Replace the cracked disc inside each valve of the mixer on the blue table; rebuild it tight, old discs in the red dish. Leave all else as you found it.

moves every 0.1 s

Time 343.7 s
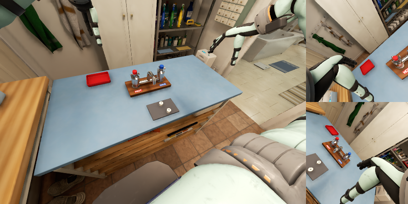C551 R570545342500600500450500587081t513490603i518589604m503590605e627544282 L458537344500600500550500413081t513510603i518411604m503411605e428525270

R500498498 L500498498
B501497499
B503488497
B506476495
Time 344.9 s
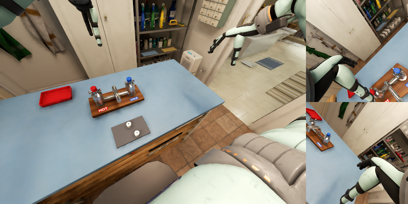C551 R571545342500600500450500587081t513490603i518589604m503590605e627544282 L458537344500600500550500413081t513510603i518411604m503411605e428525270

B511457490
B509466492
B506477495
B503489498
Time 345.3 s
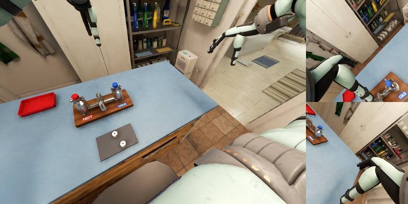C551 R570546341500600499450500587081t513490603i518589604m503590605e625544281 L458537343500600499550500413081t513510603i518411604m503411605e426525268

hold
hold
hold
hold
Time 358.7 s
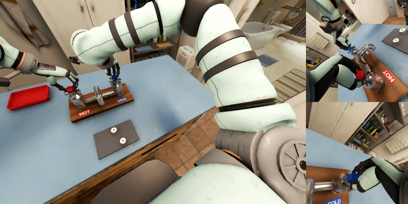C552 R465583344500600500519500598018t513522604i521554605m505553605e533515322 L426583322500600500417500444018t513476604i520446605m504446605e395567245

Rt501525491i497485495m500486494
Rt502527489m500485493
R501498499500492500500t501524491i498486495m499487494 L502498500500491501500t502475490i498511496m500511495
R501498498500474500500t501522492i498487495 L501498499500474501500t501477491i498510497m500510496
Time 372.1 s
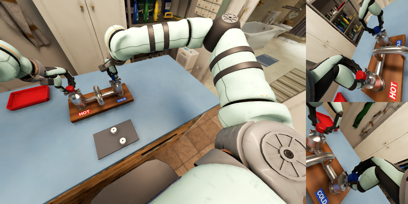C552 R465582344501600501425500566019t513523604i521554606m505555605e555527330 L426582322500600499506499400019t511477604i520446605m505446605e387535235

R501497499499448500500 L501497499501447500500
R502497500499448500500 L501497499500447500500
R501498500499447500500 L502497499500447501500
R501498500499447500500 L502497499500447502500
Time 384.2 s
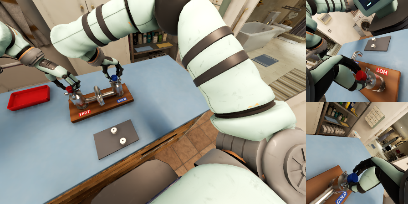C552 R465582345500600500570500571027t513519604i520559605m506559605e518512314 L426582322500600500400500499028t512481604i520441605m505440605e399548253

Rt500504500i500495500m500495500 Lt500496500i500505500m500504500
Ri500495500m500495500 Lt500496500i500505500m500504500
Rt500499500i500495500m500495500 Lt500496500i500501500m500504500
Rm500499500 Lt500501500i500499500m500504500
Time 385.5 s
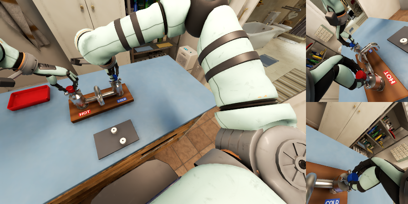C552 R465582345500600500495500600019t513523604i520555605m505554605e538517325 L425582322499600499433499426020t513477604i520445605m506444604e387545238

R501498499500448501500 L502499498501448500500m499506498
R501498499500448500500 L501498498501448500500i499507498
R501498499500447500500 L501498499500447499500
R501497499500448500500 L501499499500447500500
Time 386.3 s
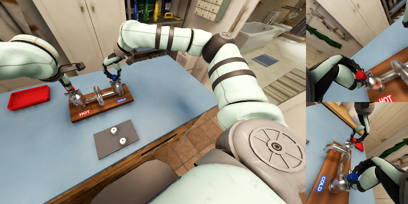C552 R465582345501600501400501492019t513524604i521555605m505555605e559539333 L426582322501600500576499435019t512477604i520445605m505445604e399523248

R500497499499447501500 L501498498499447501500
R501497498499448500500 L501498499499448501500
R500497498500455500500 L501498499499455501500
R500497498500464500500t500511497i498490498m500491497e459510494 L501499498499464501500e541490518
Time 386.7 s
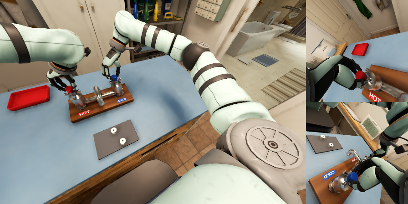C552 R465582345500600500434500425019t513524604i521556605m505555605e543546332 L426582322500600500600500506019t512477604i520445605m505445604e418515259

R501497497500479500500 L501498498500479501500
R501497498 Le513498505
Rt501511497i499491497m500492497 Lt502490498i499505499m500503499
Rt501512497 L501498498500500500500
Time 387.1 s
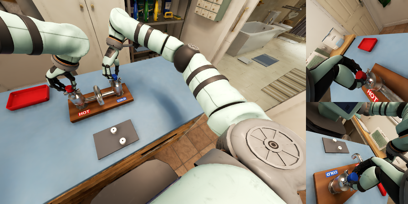C552 R465581344499600500449499414019t512523604i520555606m505555606e538547331 L426581322499600500597501525019t512477604i520445605m505445605e426511261

hold
Rt501510497i499493498m500494497 Lt501492498i499504499
Rt500504499i499497499m500498499 Lt501497500i500502500m500501500
Rt500499500i500501500m500501500e495505498 L501499499500501500500t500501500i500499500m500499500
Rt500499500i500501500m500501500 Lt500501500i500499500m500499500
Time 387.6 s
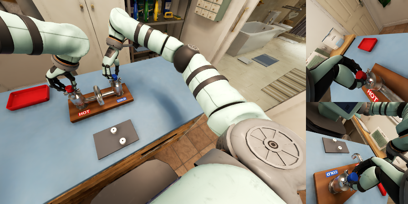C552 R465582344500600500449500414021t512523604i520556606m505556606e537549331 L426582322499600500597501524021t512478605i521444606m505443605e426512261

Rt500498500i500501500m500501500 Lt500502500i500498500m500498500
Rt500498500i500502500m500502500e496504499 L500499498t500502500i500498500m500498500
R501498498500503500500t500495500i500505500m500506500 L500499498500503500500t500505500i500494500m500495500
R501499498500516500500t500494500i499507500m500508499 L500498499500516500500t500506500i499494500m500494500
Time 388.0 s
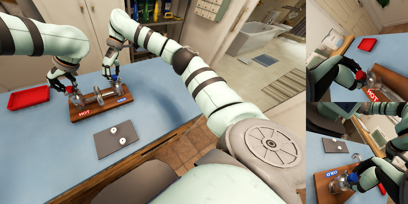C552 R465582345500600500447500415026t512520604i521559606m505559606e537550331 L426582322499600500598501522027t512480605i521441606m505440605e425512261

R500498498500532500500t501495500i499505500m500506499 L500498499500531499500m500496500
R500498498500543500500m500502499 L500498498500543499500
R500498498500550500500 L500498498500550500500
R500499498500552500500 L500499498500552500500
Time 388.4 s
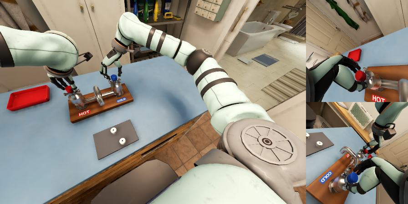C552 R465582345501600500408501462036t513515604i520564606m505564605e553550333 L426582322499600499592500462036t512485605i520436606m505437605e410513253

R500499498500552501500 L499499498501552499500m501500500
R500499498500552501500 L499499498500552499500
R500498499500552500500 L499499499500552499500
R500498499500552500500 L499499499500552499500
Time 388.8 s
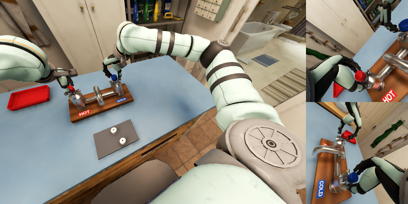C552 R465582345501600500408501539036t513515604i520564606m505564605e560541333 L426582322499600499537499407036t512485605i520436606m506437605e392524240

R499498499500553501500 L499499499500552499500
R499498499500553501500 L499499499500552499500
R500498499500553500500 L499499500500552498500
R501499499500553499500 L500499500500552498500
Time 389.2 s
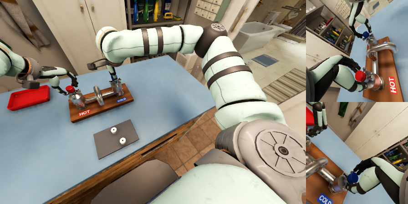C552 R465582345499600499464500593036t513515604i520564606m505564605e548531332 L426582322499600499459499409036t512485605i520436606m506437605e386535234

R501499500500553499500e451469484 L500499500500552499500
R501498500500552499500 L501499499500553500500
R501497499500552499500 L502499499500552500500
R501497498500546499500e454478472 L502498500500545499500
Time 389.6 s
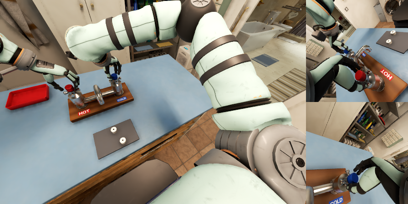C552 R466581344500600500542501591036t513515604i520564606m505564605e529518322 L426581321500600500406500466036t512485605i520436606m506437605e392544245

R501498498500536499500e459478470 L502498499500536500500e528510532
R501496498501521500500 L502498498500521501500
Rm501500500e488498492 L502501498500507501500
R501498499500501500500
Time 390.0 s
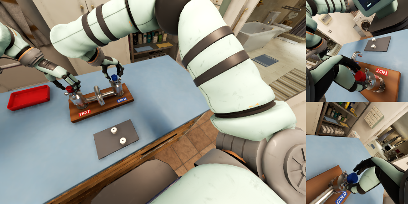C552 R465582345500600500571500571036t513515604i520564606m505564605e518512314 L426582322501600500400501500036t512485605i520436606m506437605e399548253

hold
Rt500502500i500497499m500498500 Lt500497500i500504500m500502500
Rt500505500i500494499m500495500 L501498499t501494500i500506500m500505501
Li500506500m500505501
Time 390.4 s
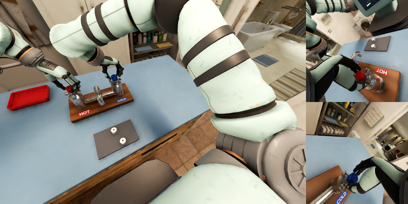C552 R465582344500600500571500571030t513518604i520560605m506561605e517511314 L426582322500600500400500500029t513482605i520440606m506439606e399548253

Rt500504500i500496500m500496500 Lt500495500i500507500m500505500
Rt500504500i500497500m500496500 Lt500495500i500507500m500506500
Ri500497500m500496500 Lt500495500i500507500m500506500
Rt500504500i500496500m500496500 Lt500500499i500502500m500506500
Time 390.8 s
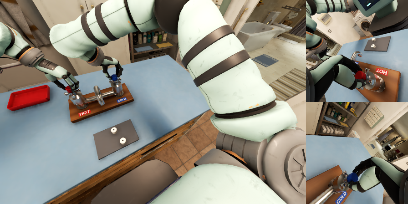C552 R465582344500600500571500571023t513521605i520556605m506556605e517511314 L426582322500600500400500500021t513479605i520446606m506445606e399548253

Rt500499500m500496500 Lt500495498i499504498m499503498
Ri500502500m500498500 Lt501488497i499507497m499504497
Rt500506499i500499500 Lt501487497
Rt501513497i500496499m499497498 Lm500504498
Lm500505498
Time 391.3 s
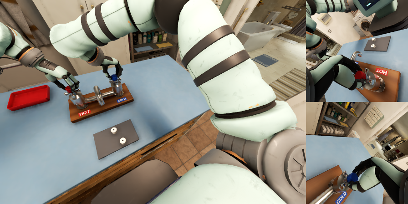C552 R465582344500600500571500571021t513522604i520556605m505555605e517512314 L426582322500600500400500500019t513478604i520446605m505445605e399548253

R501498500500498500500t500509498i499497499 L501498499500499500500i499507498
R501498500500484500500t500510498i499496499m500496499 L501498499500485501500
R502498500500468500500 L501498499500468501500t500488497
R502498499500456500500t501511497m500495499 L501498499500456501500t500487497i498508498m500506498
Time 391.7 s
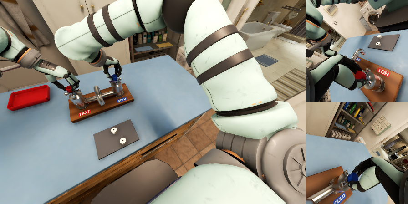C552 R465582345500600500551500586020t513522604i520555605m505555605e523511317 L426582322499600500403499476019t513477604i521447605m505445605e394548248

R501498499499450500500t501513496i499495499m500494498 L501498500500449500500t501486496
R501498500499447501500t501514496 L501498500501447500500t502486496i498509497m500508497
R502498500500447501500t500513496i499493498m500493497 L500498499501447500500t502485496
R502498500500447501500 L500498499501447500500
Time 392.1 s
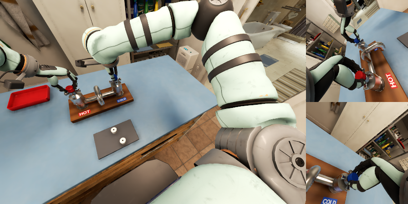C552 R465582345501600499476501597019t514523604i520556605m505555605e543519327 L426582322499600499449498414019t512477604i520447605m506445605e386542236

R501498500500446501500 L500498499501447500500
R501498499500446501500 L500497499501447500500
R501498499500447501500 L500497499501447500500
R501498500500447501500 L500497499500447501500
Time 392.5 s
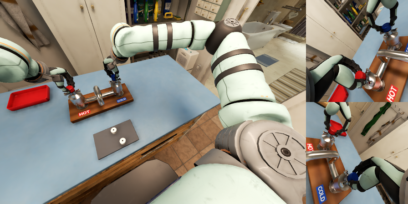C552 R465582344501600500413501549019t514524604i520556605m505555605e559530331 L426582322500600499527499404019t512477604i520447605m506445605e389531238

R501497500500446501500 L500497499500446501500
R501497500499447501500 L500497499501446501500
R500498499499447501500 L500497499501447501500
R500499499500446501500 L500498499500447501500
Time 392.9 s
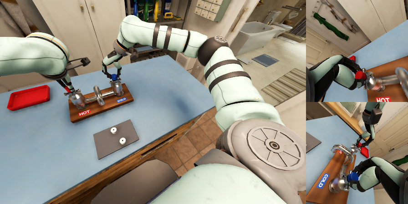C552 R465581345501600500404501470019t514524604i520556605m505555605e556542333 L425582322500600499589500454019t513477604i520447605m506445605e404520252

R500499499500447500500 L500498499500448501500
R500496499500456500500e454511496 L501495498501456501500
R500494498500467500500t499512497e460511494 L501493498501466500500e538489515
R501495498500481500500e474507495 L501495498501481500500e527491509
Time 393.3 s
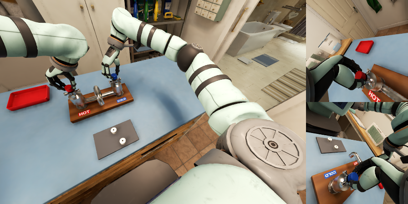C552 R465580345500600499444499417019t513524604i520556605m505556605e539547332 L426581322499600499598501519019t513477604i520447605m506445605e423513260

R501497498501493500500 L501496499500494500500
L501498498500499500500
hold
hold
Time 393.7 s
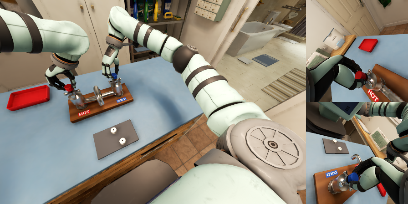C552 R465580345499600500450499414019t512523604i520555605m505556605e536548331 L426580322499600500597501525019t513477604i520447605m506445605e426511261

hold
hold
hold
R500498498 L499499498
hold
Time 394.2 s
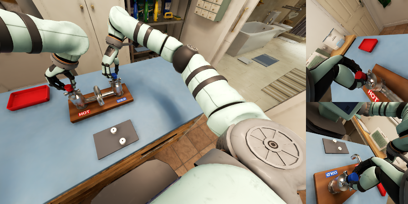C552 R465580345500600500449500414019t512523604i520555605m505556605e537548331 L425580322499600500597501525019t513477604i520447605m506445605e425511261

hold
hold
R500494498t502512497i499495499 L500494499t502486496i499508498m499506498
R502489498500502500500t502510497i499496499m500494498e497500500 L499489498500502500500t502488496i499507498
R509485500500511500500t501509498e512503503 L495484492500511500500t502489497m499505498
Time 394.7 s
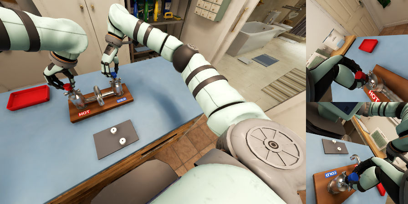C552 R465578345500600500448500414019t512523604i520555605m505555605e537548331 L425578322499600499597501523019t513477604i520447605m505445605e425510260

R518483504500522500500t501508498m500495498 L487482485500522500500t502490497i499506498
R535489508500529500500i500496499 L474489474500529500500t501490498m500504499
R550498512500532500500t500507498i500497499m500496499 L462498463500532499500
R556502515499533500500 L456501458499533499500t501491498i499505499
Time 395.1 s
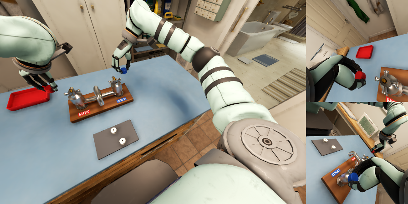C552 R480574349500600500418500442020t513523604i520555605m505555605e560549333 L414574312499600500598501483019t513478604i520447605m505445605e405507243

R558503516499534500500 L455503457499533500500
R557508516499534499500 L455507458500534500500
R553515514499532499500 L458514460500533500500
R540531510500526500500t500507499 L468530469499526500500
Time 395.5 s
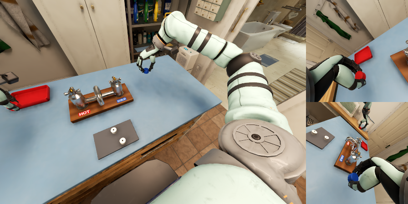C552 R504579356500600500400500491020t513523604i520555605m505556605e589547325 L395579294500600500577500436020t513478604i520447606m505445605e383518211

R526547507500520500500 L479546481499520500500
R512555504500513499500 L489555492500513500500
R503555502500507499500 L496555498500508500500
R500545500500504500500 L500546499500505500500
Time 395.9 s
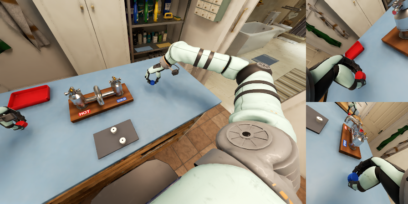C552 R511602359500600500401501513020t512523605i520555605m505555605e597554321 L389601289499600499561500421020t513478604i520447606m505445605e379530205

R500533498 L501534498
R501523497500501500500e497509501 L501522498
R501515497 L501515499
R500507499 L500507499
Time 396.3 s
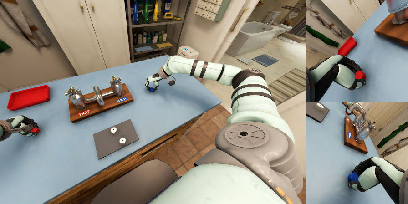C552 R511614358500600499401500515020t512523605i520555605m505555605e597558320 L389614289499600500559500420020t513478604i520447606m505445605e378536208

L500502499
hold
hold
hold
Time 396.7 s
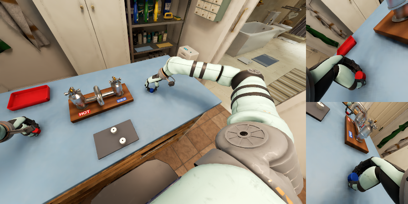C552 R511615358500600499401500515020t512523605i520555605m505555605e596559320 L389615289499600500560500420020t513478604i520447606m505445605e378537208

hold
hold
L501497500
hold
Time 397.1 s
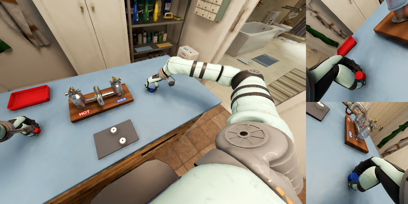C552 R511615358500600499401500515020t512523605i520555605m505555605e596559320 L389614289499600500560500420020t513478604i520447606m505445605e378537208

hold
L500499499
hold
Rt500503499i500499500m500498499 Lt500496499i500503499m500502499
Rt501500500i500499500m500499500 Lt500501500i500501500m500501500
Rt500499500i500501500m500501500 Li500499500m500499500
R500498499501499500500t500499500i500502500m500502500 Lt500501500i500498500m500498500
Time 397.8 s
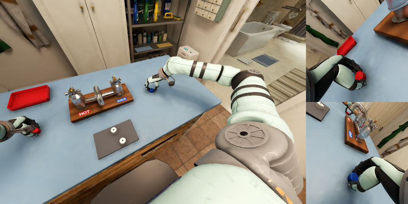C552 R511615358500600499401500515022t513521605i520556605m505556605e596559320 L389614289499600500560500420022t513480605i520446606m505445606e378537208

Rt500498500i500503500m500503500 Lt500501500i500497500m500497500
Rt500497500i500503500m500503500 L500498499500499500500t500502500i500497500m500497500
Rt500492500i500508500m500508500 Lt500508500i500490500m500492500
R501499499500499500500 Lt500507500m500492500
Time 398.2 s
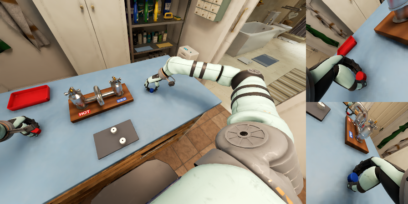C552 R511615358500600500401500514030t513518605i520560605m505560605e596559320 L389614289500600499560500420029t512482605i520441606m505440606e378537208

R501493499500500500500 L501493499t500505500
R500481499500501500500t500498500 L501482499500501500500
R500477499500501500500 L500477499
R500480499 L500480498500501500500
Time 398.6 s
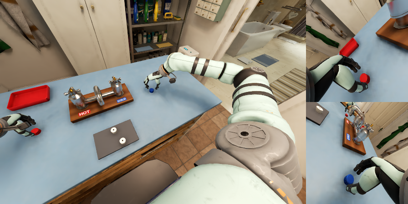C552 R511609359500600500401500515040t513513605i520565605m505565605e597556320 L389608289499600500560500420040t512487605i520435606m505434606e378534206

R501487499 L501488499
R500494499
L500498499
hold
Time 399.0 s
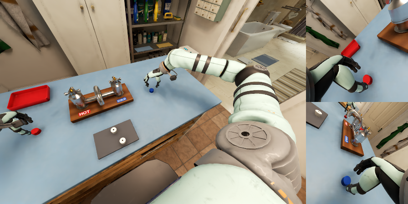C552 R511606359500600500401500515040t513513605i520565605m505565605e597555320 L389605289500600499559500419040t512487605i520435606m505434606e378533206

hold
Li499499500m500501499
Lt500505501i498493501m499509496
Lt500514501i496484501m499522483
Lt500520499i495480499m500527467
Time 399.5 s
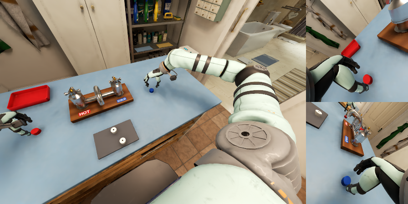C552 R511606359500600500401500515040t513513605i520565605m505565605e597555320 L389605289500600499559500419044t512493606i519427607m505445600e378533205

Lt501518498i495484497m500518467
Li496492497m501508477
Lm501502488
Lm500501494
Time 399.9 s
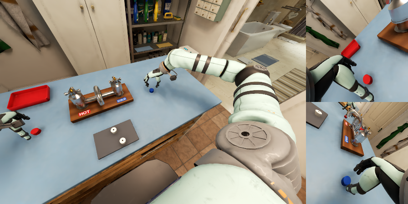C552 R511606359500600500401500515040t513513605i520565605m505565605e597555320 L389605289500600499559500419059t513510604i513413605m505463566e378533205

Lt500501500
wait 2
Rt500499500i500501501
Rt500495501i498507502m499492497
Rt500486501i496515501m499478483
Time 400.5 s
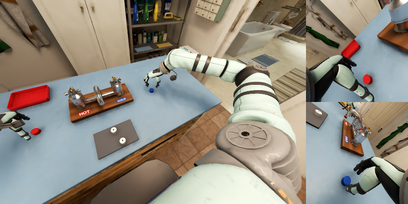C552 R511606359500600500401500515042t512511605i520568606m505564605e597555320 L389605289500600499559500419059t513511603i513414605m505464563e378533205

Rt500481499i494519498m500473467
Rt501482498i495516497m501482467
Rt500489497i496509497m501492477
Ri498504499m501498488
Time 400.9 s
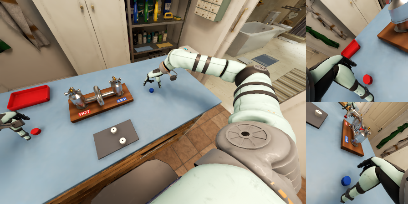C552 R511606359500600500401500515059t513491604i514588604m505538569e597555320 L389605289500600499559500419059t513511603i513414605m505464563e378533205

Rm500499493
Rt500499500
hold
hold
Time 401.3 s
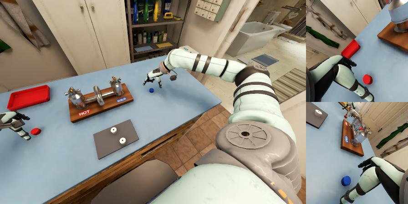C552 R511606359500600500401500515061t513489603i513589604m505537562e597555320 L389605289500600499559500419059t513511603i513414605m505464563e378533205

R495490497500501500500t500511501i500495501 L504490503500503500500t500493501i500506500
R488479495t500512501i500489501 L510479508500508500500t500487501i500512500e503491505
R478470493500502500500t500512501i500488501 L518469515500515500500t500487501i500512500e504487508
R469462490500503500500t500511500i500486500 L525461522500521500500t500490500i500511500e505486512
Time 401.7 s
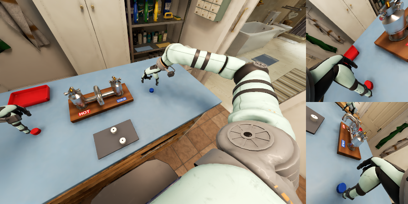C552 R506598357500600500401500516044t513501605i513579605m505537562e594552322 L394598293499600499548500412043t513499606i513425605m505464563e379529207

R464457488500503500500t500502500i500497500 L529456526500525500500t500493499i500506500e507484517
R461457487500503500500t500507500i500494500m500500499 L532456529500527499500t500492499i500505500
R455462486500504501500t500503500i500496500m500500501 L537462533500528499500t500497500i500504500m500500499
R451471485500504501500i500494500 L541473536500528500500i500502500
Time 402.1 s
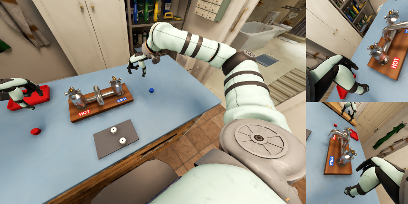C552 R488580352500600499402501522034t513507605i513571605m505537562e580547329 L408580307499600499510499400031t513491604i513432605m505464563e383523216

R449483484500503500500t500503500m500500501 L540486536501526500500
R452494485500503501500t500499500i500499500 L537496533501523499500t500495500i500504500
R464501488501503501500t500504500i500495500m500500498 L527503523500517500500t500499500i500499500
R477503491t500501500i500499500m500500499 L516505512501511500500t500499500i500501500
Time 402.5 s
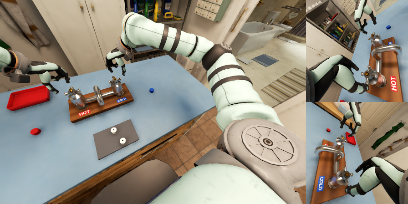C552 R468577346501600500404501527030t513509605i513567605m505537562e562545333 L424577321499600499476498403028t513490605i513434605m505464562e388525232

R490502494t500502500i500497500 L507502504501505500500t500499500i500498500
Ri500502500m500500501
L501499499
hold
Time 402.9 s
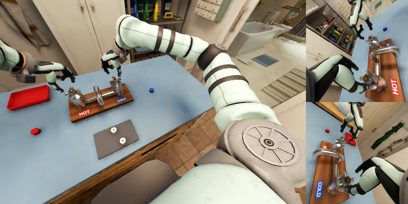C552 R465578345500600500404500527028t513511605i513567605m505537562e560546333 L426578322499600499471499404028t513489605i513433605m505464562e388527234

hold
hold
L500499498
L500500498
